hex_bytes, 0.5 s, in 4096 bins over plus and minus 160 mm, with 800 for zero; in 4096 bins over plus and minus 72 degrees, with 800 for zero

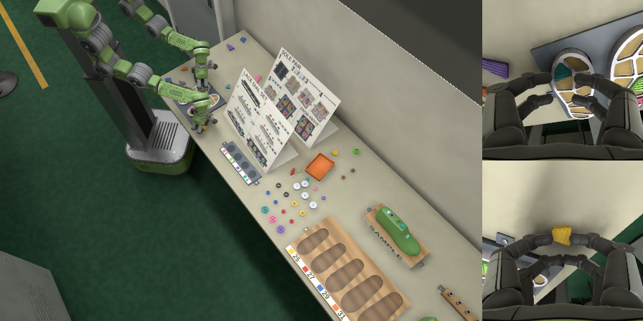R -338 1585 1069, -18 98 8, -42 0 -91, 21, tips 18 -20 131, 18 17 130, -18 7 131, -18 -7 131. L -348 1554 1322, -19 98 -5, 27 0 -96, 29, tips 18 22 130, 18 -22 131, -18 -22 131, -18 22 131. Base. Camera 1593, -7 88 48, 100 8 0

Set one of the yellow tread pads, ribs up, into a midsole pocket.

800800800800800800F7A80081A7FF8007ED7F68007D87F18008287F17A77DD819800800800DC48007C28018008537FD8008548008007B0801800800800
